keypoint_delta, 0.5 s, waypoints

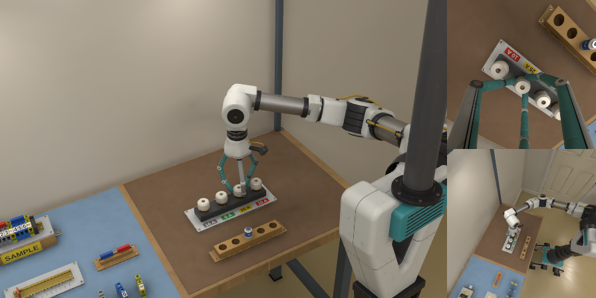R -1 1032 1204, 0 100 0, -81 0 -58, 30, tips 0 -20 198, 22 1 198, -13 18 199. Base. Camera 1090, -3 59 81, 100 5 0

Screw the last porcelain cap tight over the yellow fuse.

R499500499489500488511500511t500512496i478501495m514479493 B500500500
